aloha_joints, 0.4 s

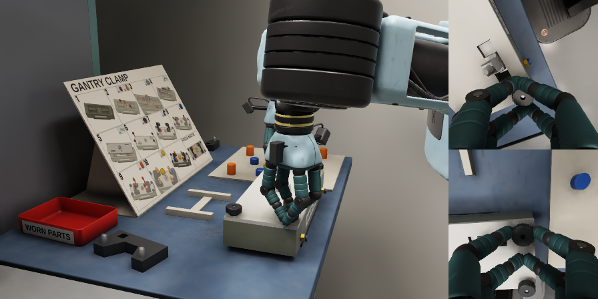R joints 96 47 -97 118 -88 85 -17, 410 -143 77, 0 0 -100, -5 -100 0, 20, tips 19 -18 131, 19 18 131, -19 6 127, -19 -5 127. L joints 107 53 -107 136 -86 80 -125, 329 147 77, 0 0 -100, -89 45 0, 0, tips 19 -1 127, 19 -8 133, -19 0 127, -19 8 132. Torso joints 680. Base. Camera 200 834 370, 32 -91 -26, -94 -33 0
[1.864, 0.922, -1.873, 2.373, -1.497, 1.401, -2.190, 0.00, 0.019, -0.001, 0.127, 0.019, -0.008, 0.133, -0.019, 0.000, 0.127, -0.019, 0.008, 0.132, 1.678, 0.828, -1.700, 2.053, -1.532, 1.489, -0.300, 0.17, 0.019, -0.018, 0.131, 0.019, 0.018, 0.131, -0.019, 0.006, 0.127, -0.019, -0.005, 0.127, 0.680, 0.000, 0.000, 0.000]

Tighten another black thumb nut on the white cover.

[1.847, 0.920, -1.857, 2.368, -1.502, 1.409, -2.655, 0.03, 0.018, 0.014, 0.131, 0.019, -0.014, 0.132, -0.019, -0.014, 0.131, -0.019, 0.014, 0.131, 1.673, 0.821, -1.692, 2.038, -1.530, 1.496, -0.294, 0.30, 0.019, -0.025, 0.131, 0.019, 0.025, 0.131, -0.019, 0.019, 0.130, -0.019, -0.019, 0.130, 0.680, 0.000, 0.000, 0.000]
